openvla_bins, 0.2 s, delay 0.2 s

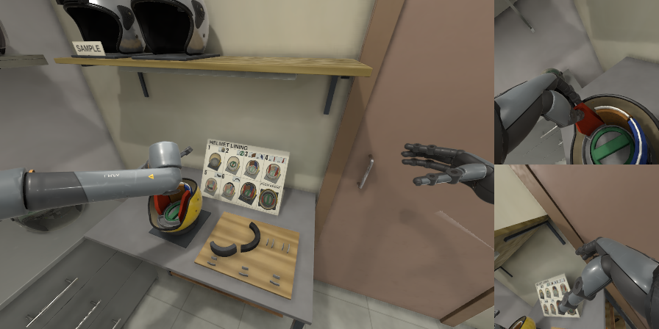R 384 0 417, -87 -5 50, 43 -58 69, 96, tips 17 -13 122, 29 106 123, 6 107 125, -18 107 121. L -317 73 650, -9 72 69, 90 35 -26, 7, tips 16 -36 123, 24 -58 125, 6 -60 124, -13 -42 56. Base. Camera 613, 0 -83 -55

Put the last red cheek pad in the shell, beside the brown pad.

128 128 128 128 128 128 255 128 128 128 128 128 128 128 128 128 128 128 128 128 130 127 128 121 124 0 128 128 128 128 128 128 128 128 128 128 128 128 128 128 128
